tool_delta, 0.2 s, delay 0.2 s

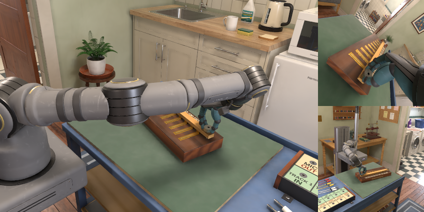R 168 445 670, -1 100 0, -55 0 83, 19, tips 13 22 104, 21 52 106, 5 54 105. Base. Camera 540, 2 49 87, 100 -5 0

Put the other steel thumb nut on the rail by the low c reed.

R499499501500500610485t502516496i498489496m500493498 B500500500
